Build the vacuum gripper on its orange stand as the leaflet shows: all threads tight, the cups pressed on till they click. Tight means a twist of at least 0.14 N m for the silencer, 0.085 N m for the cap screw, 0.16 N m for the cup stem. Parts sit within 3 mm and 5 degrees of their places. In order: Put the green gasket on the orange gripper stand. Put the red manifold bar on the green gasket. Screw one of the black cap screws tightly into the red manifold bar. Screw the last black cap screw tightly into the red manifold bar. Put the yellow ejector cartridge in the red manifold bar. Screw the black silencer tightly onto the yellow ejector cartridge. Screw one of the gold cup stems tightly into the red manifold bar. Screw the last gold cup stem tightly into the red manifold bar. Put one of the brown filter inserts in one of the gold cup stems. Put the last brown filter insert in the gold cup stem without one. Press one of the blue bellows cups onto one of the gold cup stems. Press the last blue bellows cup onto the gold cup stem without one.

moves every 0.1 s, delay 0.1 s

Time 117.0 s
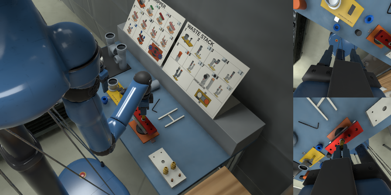C549 R496763447500600500507500400009e460715377 L443751477500600500581500441056e373714444

R500512500
R500513500
R500514500
R500514500
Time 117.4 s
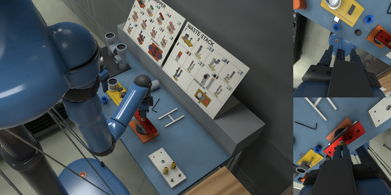C549 R497768447500600500507500400009e459715376 L443751477500600500581500441056e373714444

R500513500
R500510500
R500505500
R500502500
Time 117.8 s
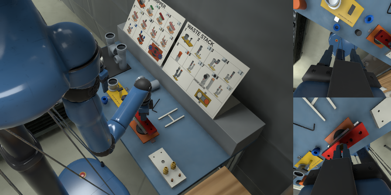C549 R497773447500600500507500400009e459715376 L443751477500600500581500441056e373714444

hold
hold
R500502500500500500514
R500502500500500500509
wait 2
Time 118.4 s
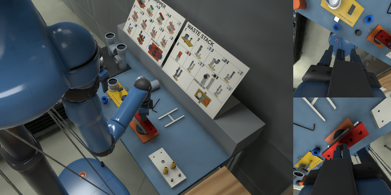C549 R497773447500600500507500400009e459715376 L443751477500600500581500441056e373714444

R500500500 L500499500
hold
hold
hold
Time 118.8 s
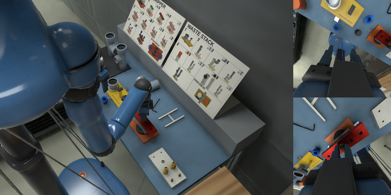C549 R497774447500600500507500400018e459715376 L443751477500600500581500441056e373715444

R500492500 L504504499500499500500
R500484499 L510510498500498500489
R502478495500499500500 L518519495500496500500
R505477488500498500500 L526526492500494500500
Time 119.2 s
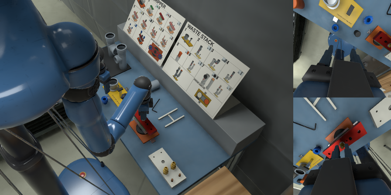C549 R497767446500600500508500400018e459715376 L447756476500600500583500444056e375715445

R510485476500496500500 L533531490500493500500
R515495465500494500500 L536534490500493499500
R518499458500492500500 L532535491500493499500
R519500454499490500500 L525535492500494499500
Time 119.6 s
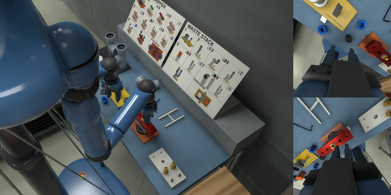C549 R502763434500600501515501401018e456715371 L460769473499600500588501452045e383715448

R519500452499488500500 L515532495
R519500453500486499500 L507528498500499499500
R519500453500485499500 L502521500
R519500453499486500500 L500513500
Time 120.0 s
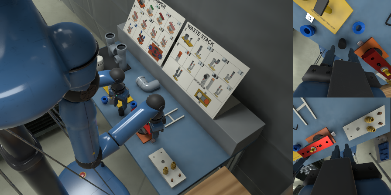C549 R510763414500600501534501406018e449714364 L466782471500600500590500456045e389715450

R520500453499487500500 L500505500
R520501453499489499500
R518501456499491499500 L500500500
R516500461499493499500
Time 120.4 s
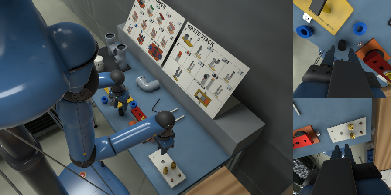C549 R520764391500600501551501414018e444714366 L466785471500600500590500456045e389715450

R512502472499495499500
R508504482499497500500
R505503492
R502501498
